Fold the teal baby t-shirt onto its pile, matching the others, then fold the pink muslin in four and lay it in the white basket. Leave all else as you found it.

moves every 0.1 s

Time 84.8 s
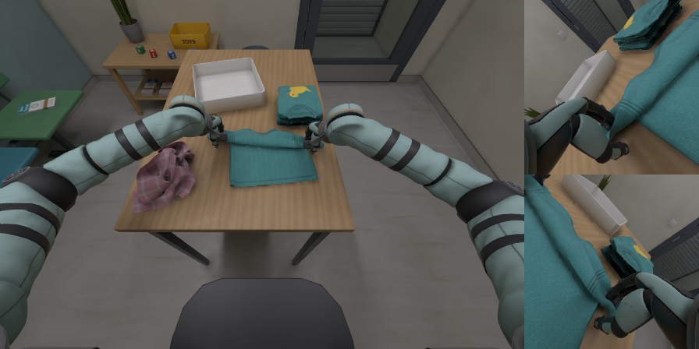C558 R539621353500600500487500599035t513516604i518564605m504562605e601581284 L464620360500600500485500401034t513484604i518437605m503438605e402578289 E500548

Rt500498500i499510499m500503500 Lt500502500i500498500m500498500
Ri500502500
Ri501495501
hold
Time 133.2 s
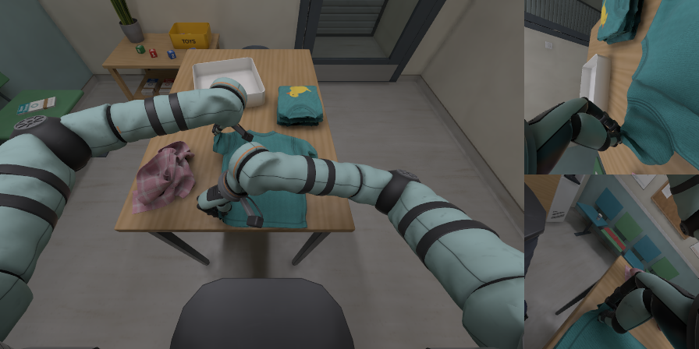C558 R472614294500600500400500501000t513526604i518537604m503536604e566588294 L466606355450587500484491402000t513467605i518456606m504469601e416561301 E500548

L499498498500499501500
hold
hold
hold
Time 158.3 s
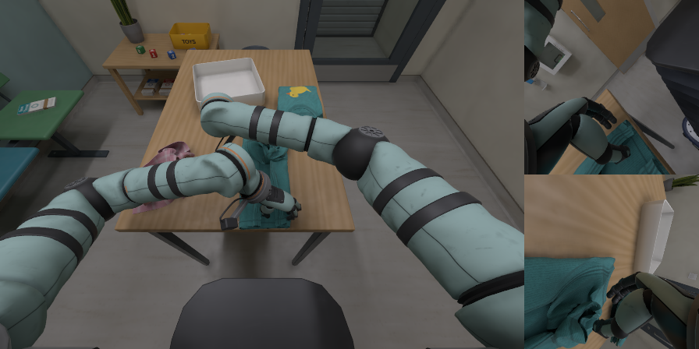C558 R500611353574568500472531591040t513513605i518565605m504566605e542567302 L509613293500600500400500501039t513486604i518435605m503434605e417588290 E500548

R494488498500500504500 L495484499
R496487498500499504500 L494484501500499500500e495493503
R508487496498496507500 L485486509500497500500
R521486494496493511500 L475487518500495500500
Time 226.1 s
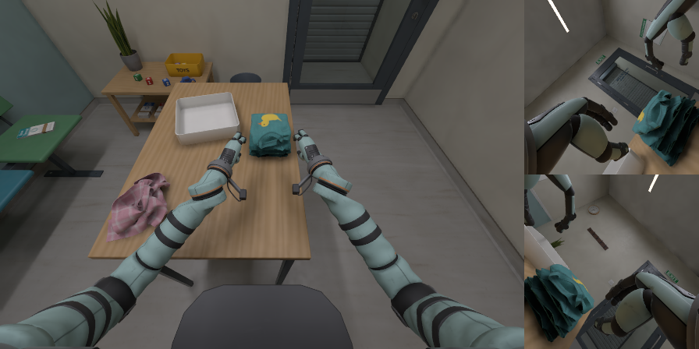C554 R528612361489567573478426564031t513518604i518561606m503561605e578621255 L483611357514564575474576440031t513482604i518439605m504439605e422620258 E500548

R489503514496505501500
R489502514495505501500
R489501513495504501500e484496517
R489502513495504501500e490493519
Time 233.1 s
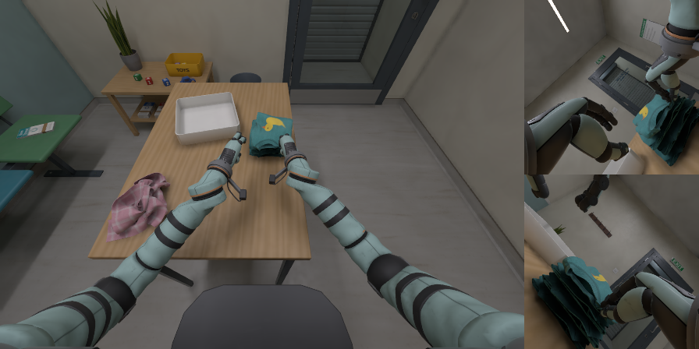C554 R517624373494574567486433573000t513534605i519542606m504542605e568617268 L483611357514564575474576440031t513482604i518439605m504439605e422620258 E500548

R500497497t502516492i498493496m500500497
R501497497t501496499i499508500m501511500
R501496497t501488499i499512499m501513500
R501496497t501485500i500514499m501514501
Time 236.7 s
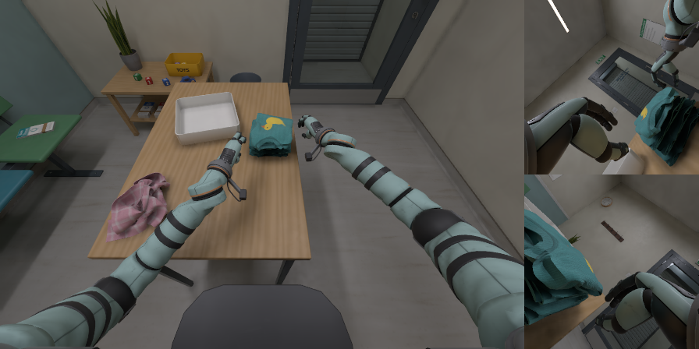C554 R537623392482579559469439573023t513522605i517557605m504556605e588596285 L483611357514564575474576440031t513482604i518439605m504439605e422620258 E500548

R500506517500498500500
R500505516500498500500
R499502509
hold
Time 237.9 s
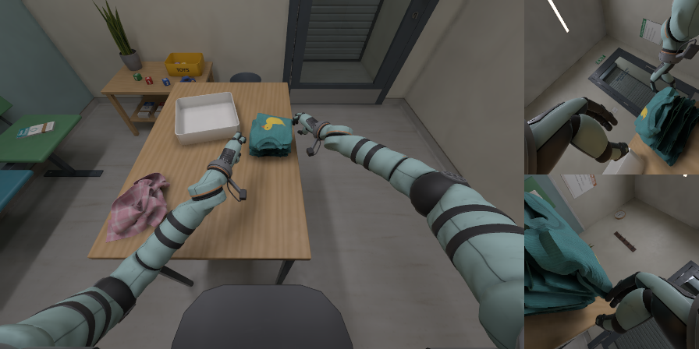C554 R534626399478580555453442566023t513522605i517557605m504556605e584582297 L483611357514564575474576440031t513482604i518439605m504439605e422620257 E500548

R496498501500498499500
R495497501
R495498501500499499500
R495498501
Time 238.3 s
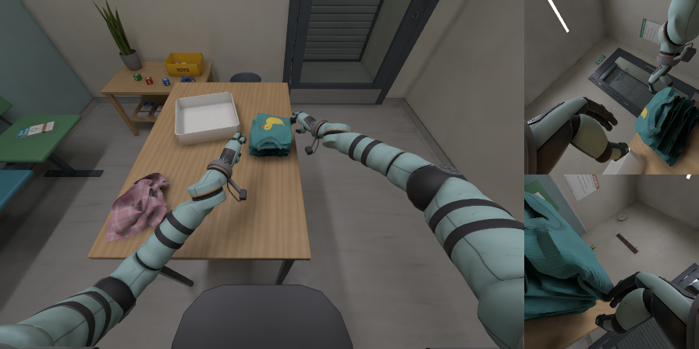C554 R532626401478581555451442565023t513522605i517557605m504556605e582580299 L483611357514564575474576440031t513482604i518439605m504439605e422620258 E500548

R496498502501499499500
R496498502501498499500
R495498501
R495498501500499499500
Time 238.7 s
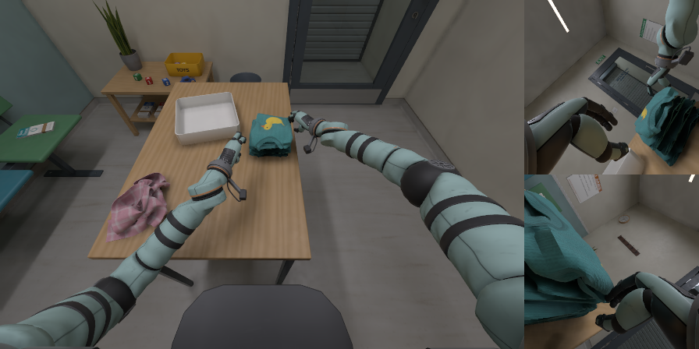C554 R530626402477580555449442564023t513522605i517557605m504556605e579578301 L483611357514564575474576440031t513482604i518439605m504439605e422620257 E500548

R496498501500499499500
R496498501500499499500
hold
hold
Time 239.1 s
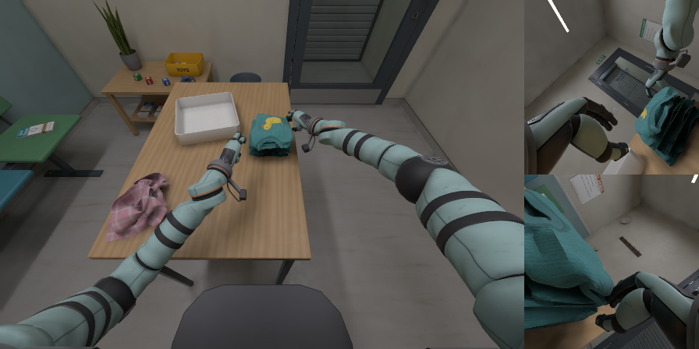C554 R529626403478581555448443563023t513522605i517557605m504556605e576577302 L483611357514564575474576440031t513482604i518439605m504439605e422620257 E500548

hold
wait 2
R502493498499501501500t500495500i500505501m500506500 L502494508498500500500t500503500i500497500m500498500
R503488497498503501500t500493500i500507501m500507500 L505491517495501500500
R504487497498503501500i500506500 L507489520494501499500
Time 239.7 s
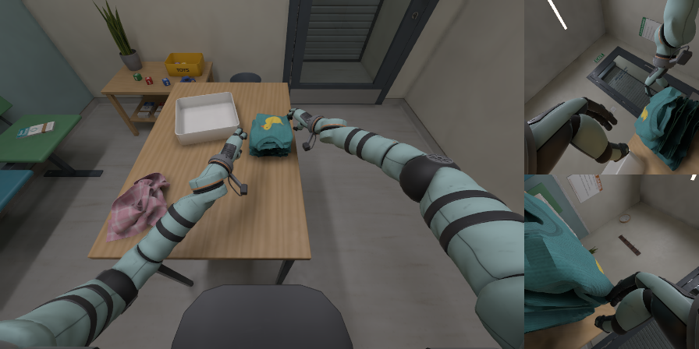C554 R529624403478581554449443565030t513518605i518561606m504561605e579576302 L484610361515567573474574438034t512484604i518437605m504437605e422618263 E500548

R505487498498503501500 L506489520493501499500
R505487498497503501500 L506489520493501500500
R504487497497503502500 L506489519494501500500e502482529
R505486497498504502500 L506488519494501500500
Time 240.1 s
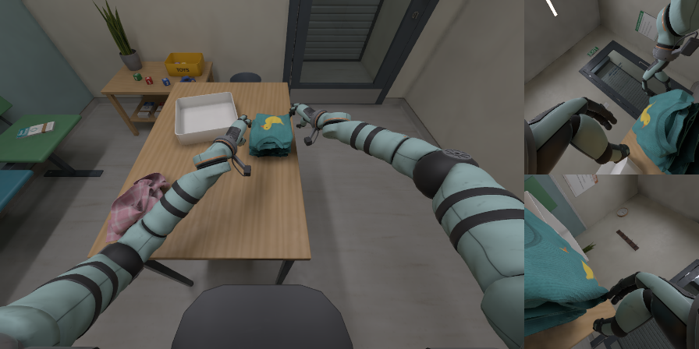C554 R531619402479583552454445570036t513515605i518564605m504563605e583572301 L487606370516574566473567431036t512485604i518436605m504437605e424612275 E500548

R503487497498504501500 L506489520494501500500
R499488498497503501500 L505493520494501499500
R494489498497503501500 L504497520495501499500
R493490499497503501500 L504499520495501500500
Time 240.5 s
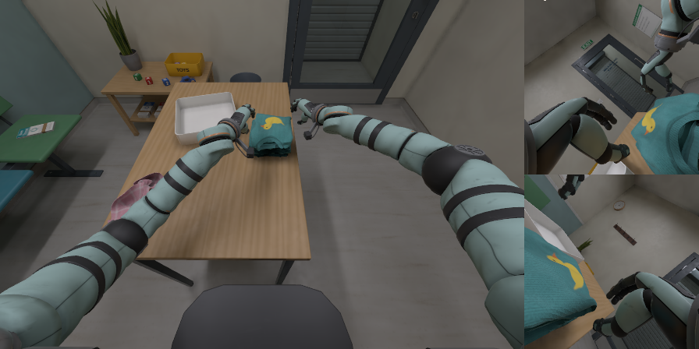C554 R531615402480585549459447574036t513515605i518564605m504563605e585570302 L490604379518579559473561426036t512485604i518436605m504437605e426604284 E500548

R492490499497503501500 L505498519495501500500
R492490499497504501500 L505498519495500500500
R492490499497504502500 L505499519495500500500
R492490499497503502500e493489505 L505499520495501500500
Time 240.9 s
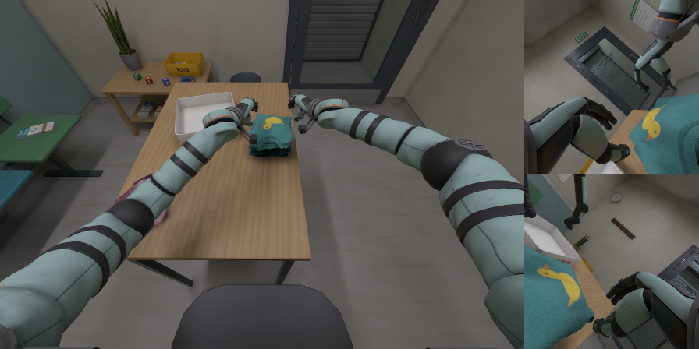C554 R528611402481587546464450579036t513515605i518564605m504563605e583567303 L492605388518584552472555421036t512485604i518436605m504437605e430597292 E500548

R492490498497503501500 L505499520495501500500
R493490498497503501500 L504499520495501500500
R493490499497503501500 L504498519495501500500
R492490499497504501500 L505498519495501500500
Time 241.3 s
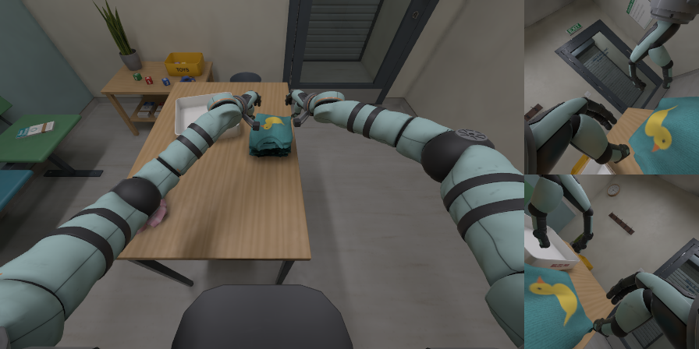C554 R525608402481588543469453583036t513515605i518564605m504563605e581563304 L494605397519587545470548418036t512485604i518436605m504437605e436588299 E500548

R493490499497504501500 L505499518495500500500
R496494498498502501500 L502498510
L500497502
R499498498
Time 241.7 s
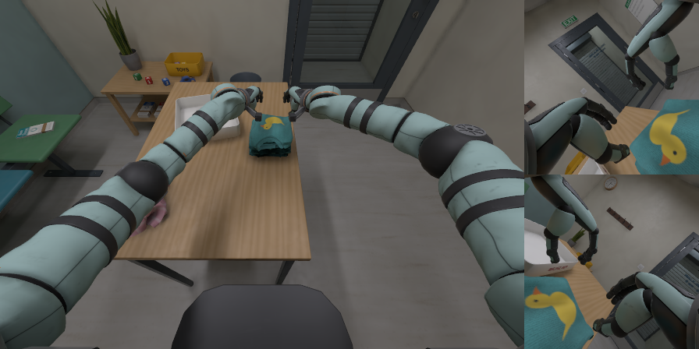C554 R523606402481589541472455585036t513515605i518564605m504563605e580562305 L496605402519589540470544415036t512485604i518436605m504437605e440581302 E500548

hold
hold
L500499498
R500497498 L500498498
hold
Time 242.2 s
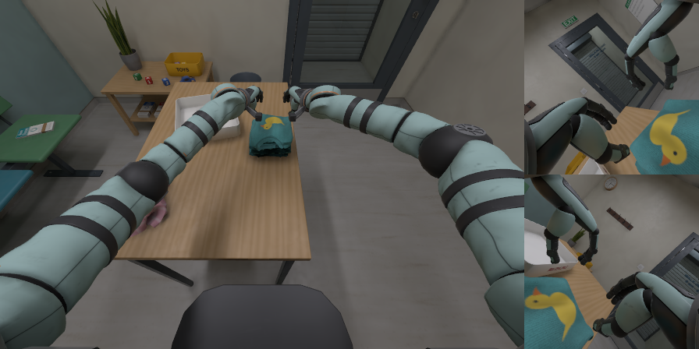C554 R523605402481589541472455585036t513515605i518564605m504563605e580561305 L496605402519589541470545416036t512485604i518436605m504437605e441581302 E500548

Re500502503 L499497498e497503504
Re503505504 Le495508505
R499498499e504507505 Le496512506
Re505506505 L500496499e497513506
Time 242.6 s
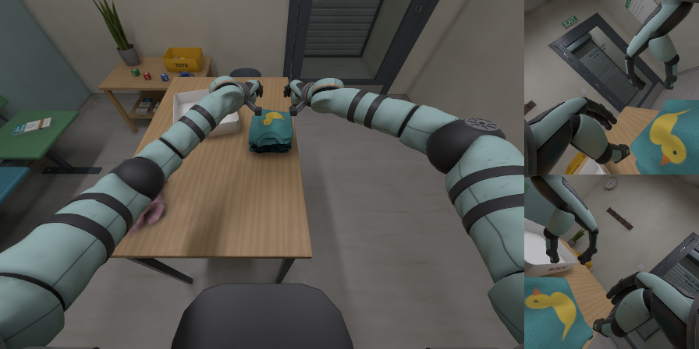C555 R523601400481589541472455585036t513515605i518564605m504563605e582559304 L496601401519589541471545415036t512485604i518436605m504437605e439580302 E500548

Re506508505 Le497515507
Re507509506 Le496517508
R500496498e507509506 Le496518509
Re507510506 Le497518510
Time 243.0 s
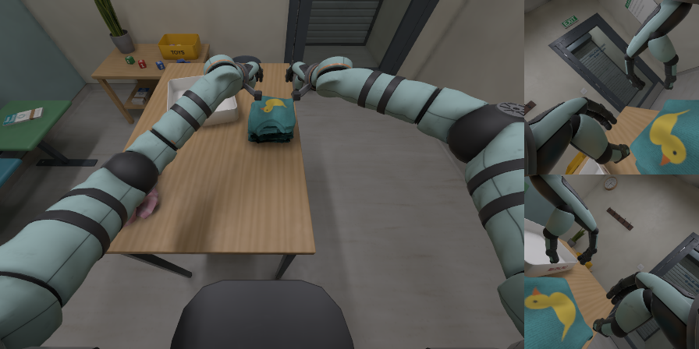C557 R523591396482589541472455585036t513515605i518564605m504563605e586553302 L496591396519589541470545416036t512485604i518436605m504437605e436579301 E500548

Re506510506 L500496499e497517510
Re506511507 Le498518511
Re505511507 Le498518511
R500498498e504511506 Le499517511
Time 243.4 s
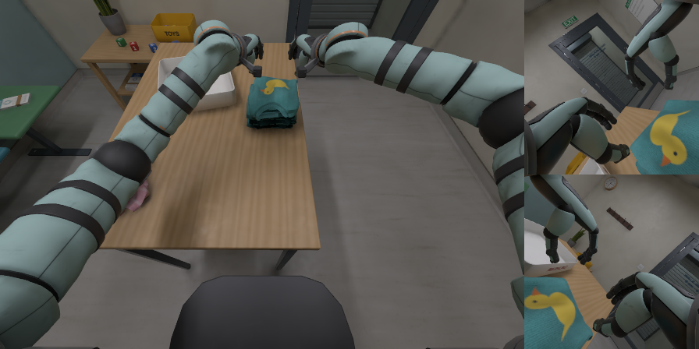C560 R523580390481589541472455585036t513515605i518564605m504563605e590546298 L496580390519589541470545416036t512485604i518436605m504437605e435576299 E500548

R499498498e503510506 L499498499e499514510
R499498498e502510506 Le500513508
Re501509505 L500499498e501511507
R500499499e500507504 Le500508506
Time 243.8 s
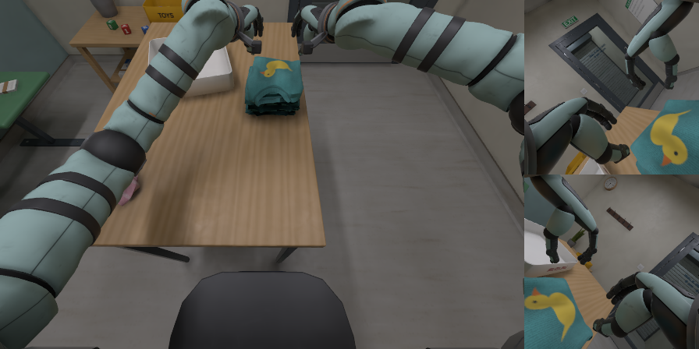C562 R523572385481589541472455585036t513515605i518564605m504563605e592542295 L495571385519589541470545416036t512485604i518436605m504437605e434574298 E500548

R499500499e499506504
hold
R500499498
hold
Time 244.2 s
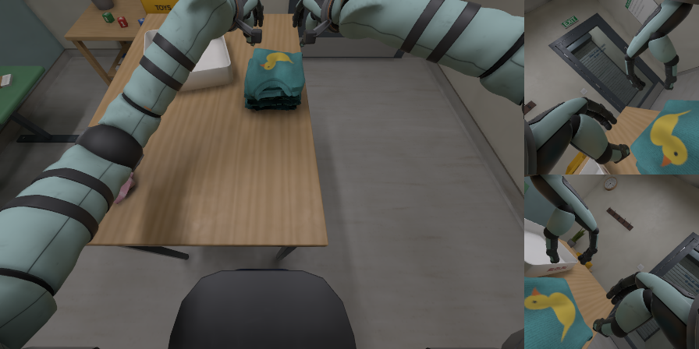C563 R523568383481589541472455585036t513515605i518564605m504563605e592539294 L496568383519589541470545416036t512485604i518436605m504437605e434571297 E500548

hold
hold
hold
R500504501497500500500 L501504503497501499500
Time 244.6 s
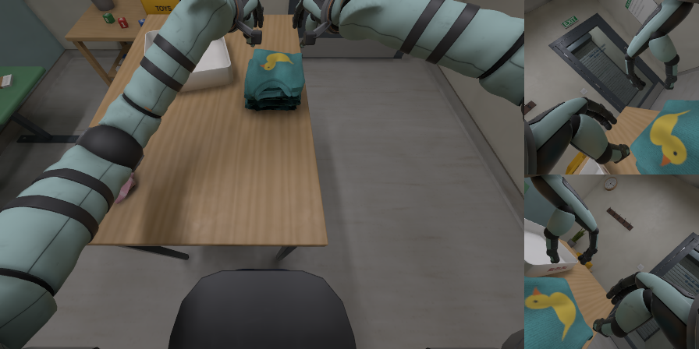C563 R523568383481589541472455585036t513515605i518564605m504563605e592540294 L496568383519589541470545416036t512485604i518436605m504437605e434572298 E500548

R500508502494500500500 L502509507494501499500
R500510503492499500500 L502510509492500500500
R500510503492499500500 L502509509492500500500
R500509502492500500500 L502510509493501499500
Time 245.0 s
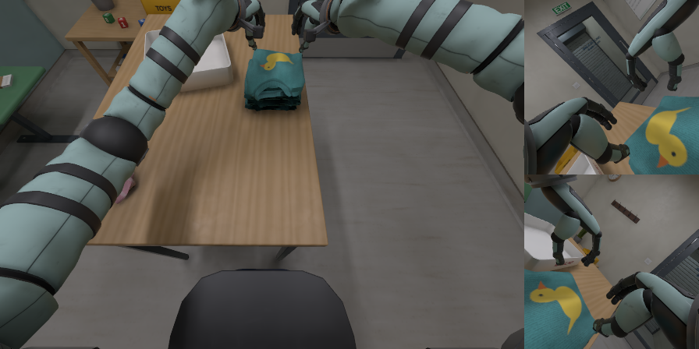C563 R523573384481593531471464589036t513515605i518564605m504563605e589539295 L497573387520593530470535411036t512485604i518436605m504437605e438568299 E500548

R501509502493500500500 L502510509493501499500
R501510502493500501500 L502509509493501500500
R500510502493500501500 L502509508493500500500
R500508501496500500500 L501508504
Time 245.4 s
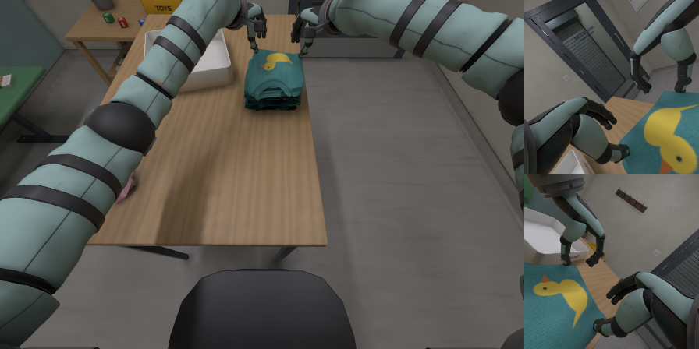C563 R524578386480596520472474592036t513515605i518564605m504563605e586540297 L498578391521596519469525408036t512485604i518436605m504437605e444562301 E500548

R499507499 L500507500499500500500
R499507498 L499507499
R499507499 L500507498
R500507499 L500507498
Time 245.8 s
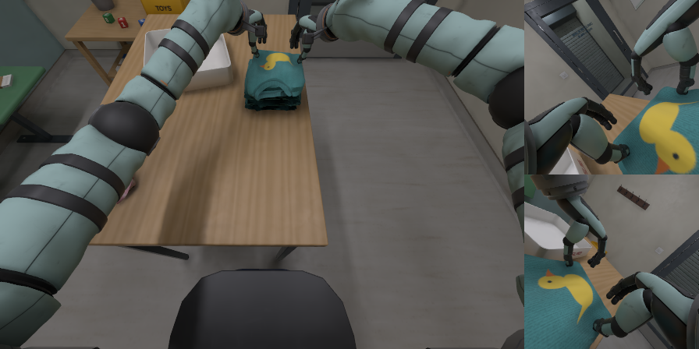C563 R523581386480596519472475593036t513515605i518564605m504563605e585542297 L498581392521596518469524408036t512485604i518436605m504437605e445563300 E500548

R499507499 L500507499
R499507499 L500507499
R499507499 L500507498
R499504498
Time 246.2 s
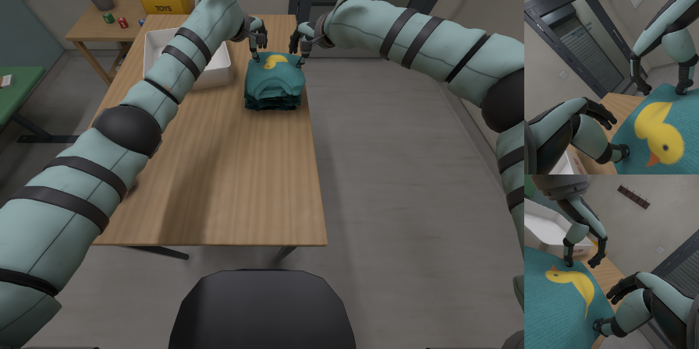C563 R523585386480596520472475593036t513515605i518564605m504563605e585544298 L498585392521596519469525408035t512484604i518436605m504437605e445564300 E500548

hold
Rt500499500
L499502500t501503501
Rt500503500i500498500m500497500 Lt501499500i500502500m500502500
Rt500505500i500495500m500495500 Lt500496500i500504500m500504500
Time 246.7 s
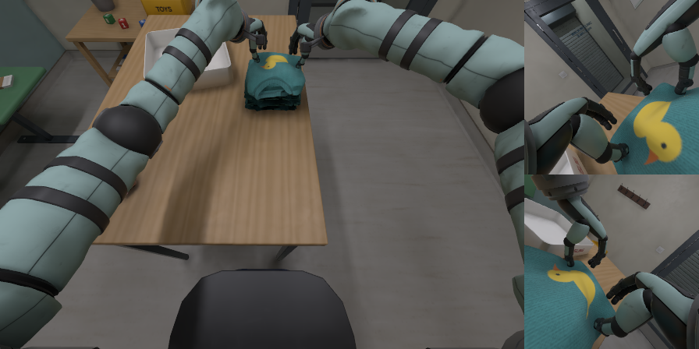C563 R523585386480596519472475593034t513517604i518564605m504563605e585544298 L498585393521596518469524408034t513483604i518436605m504437605e446564301 E500548

Rm500495500 Li500504500
Rt500504500i500495500m500495500 Li500504500m500504500
Rt500504500i500495500m500495500 Lt500497500i500504500m500504500
Rt500504500i500495500m500495500 Li500504500m500504500
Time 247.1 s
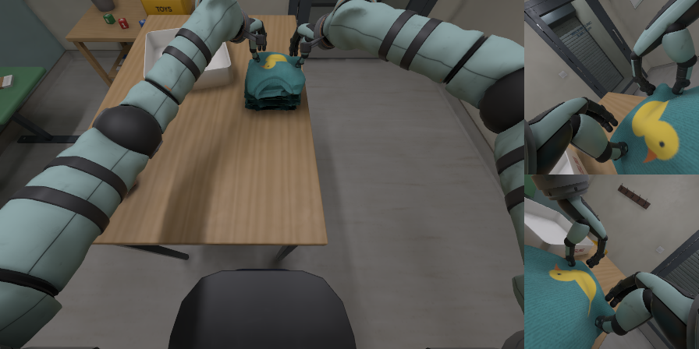C563 R523585386480596519472475593025t513520605i517558605m504557605e585544298 L498585393521596518469524408026t513481604i518442605m504442605e446564301 E500548

Rt500505500i500495500m500495500 Li500504500m500504500
Rt500505500i500495500m500495500 Lt500497500i500504500m500504500
Rt500505500i500495500m500495500 Lt500497500i500504500m500504500
R500501500t500506500i500495500m500494500 Lt500496500i500504500m500504500
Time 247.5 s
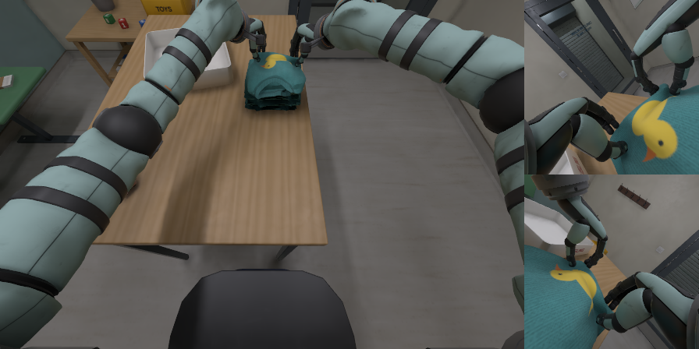C563 R523585386480596519472475593015t513524605i518552606m504551606e585544298 L498585393521596518469524408020t513479604i518446605m504447605e446564301 E500548

Rt500506500i500494500m500494500 Li500504500m500504500
Rt500506500i500494500m500494500 Lt500496500i500504500m500504500
Rt500507499i500494499m500494499 Lt500496500i500504500m500505500
Rt500507499i500493499m500493499 Lt500496500i500505500m500505500
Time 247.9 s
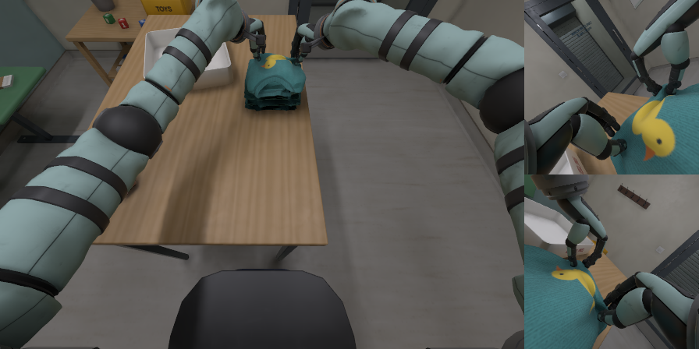C563 R523585386480596520472475593005t513528605i518547606m504545606e585544298 L498585393521596518469524408013t513476604i518451605m504451605e446564301 E500548

Rt500508499i500493499m500493499 Lt500496500i500505500m500505500
Rt500503499 Lt499496500i500505500m500505500
Rt500505498m500497498 Lt499495500i500506499m500506499
Rt501519494i499488496m500492496 Lt499495500i500506499m500507499
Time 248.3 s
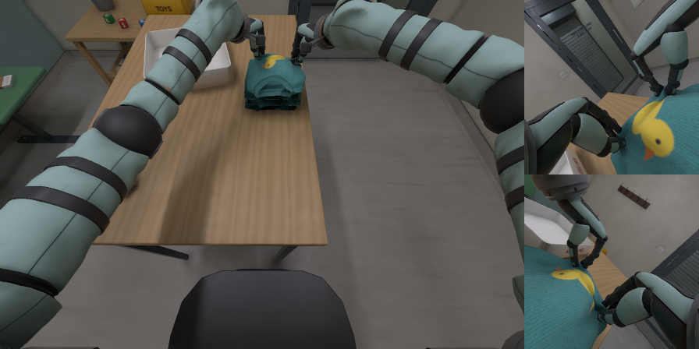C563 R523585386480596520472475593003t513528606i518544606m503543607e585544298 L498585393521596519469525408005t513473604i518456606m504455606e446564301 E500548

Rt503532486i498481491m501488493 Lt500495500i500505499m500507499
Rt505540478i496475486m502485491 Lt500494500i500504499
Lt500494500i500504499
Lt500496499i499502499
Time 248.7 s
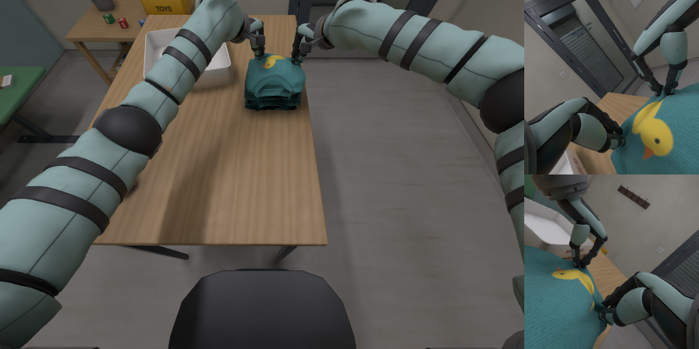C563 R523585386480596520472475593000t513530605i518543606m503543607e585544298 L498585393521596519469525408000t513471605i518459605m503460606e446564301 E500548

Lt501482493i498511495m501507496
Rt505539478m502484491 Lt503470485i497518490m501511493
Lt504464479i497522486m501515491
hold
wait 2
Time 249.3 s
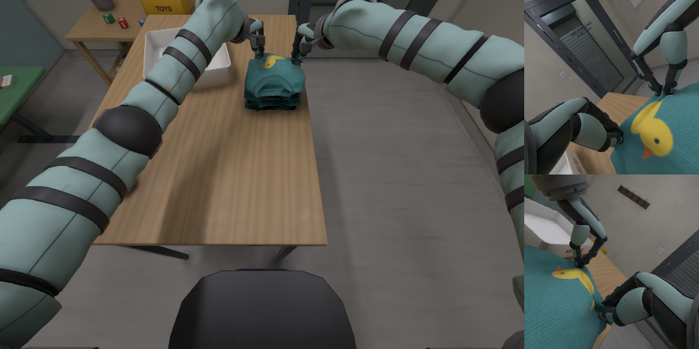C563 R523585386480596520472475593000t513530605i518543606m504543607e585544298 L498586393521596519469525408000t513467604i517463604m503461606e445564300 E500548

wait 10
R499498500 L499498499
R499496501 L498495499
R499495501 L497494499
R499494501 L497493499
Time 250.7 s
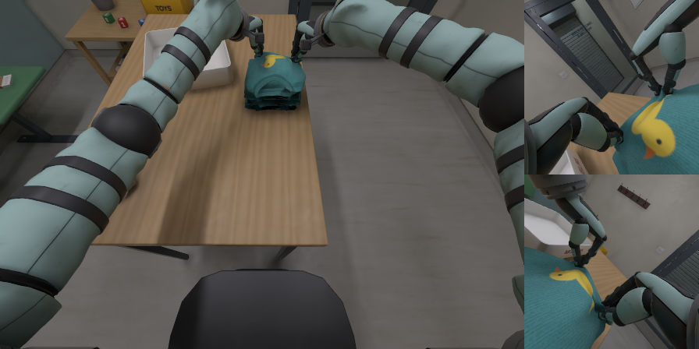C563 R523584387480596519472475593000t513530605i518543606m504543607e584544298 L498584393521596518469524408000t513467604i518463604m503461606e445564300 E500548

R499493501 L497492499
R500493501 L497493499
R499495502 L497496499
R498497504 L497498499
